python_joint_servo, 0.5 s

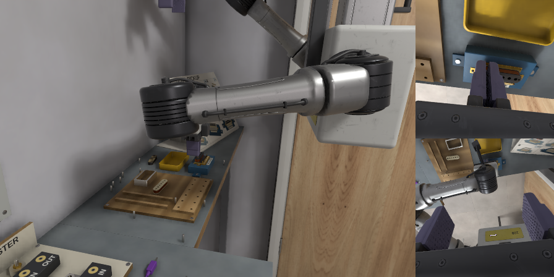R joints 129 4 -94 63 -55 106 -118, 500 30 487, 0 0 -100, 0 -100 0, 94. L joints 82 24 -95 112 80 -86 88, 432 38 64, 0 0 -100, -1 -100 0, 3. Torso joints 310. Base. Camera 211 849 381, 20 -93 -31, -97 -22 3
right.servo_j([2.244, 0.072, -1.635, 1.091, -0.954, 1.857, -2.053])
right.gripper.move(0.094)
left.servo_j([1.435, 0.423, -1.650, 1.950, 1.403, -1.497, 1.532])
left.gripper.move(0.003)
torso.move(0.310)
base.move(0.000, 0.000, 0.000)

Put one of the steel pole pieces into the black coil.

right.servo_j([2.244, 0.071, -1.635, 1.090, -0.955, 1.857, -2.053])
left.servo_j([1.421, 0.422, -1.658, 1.944, 1.386, -1.488, 1.529])
left.gripper.move(0.018)
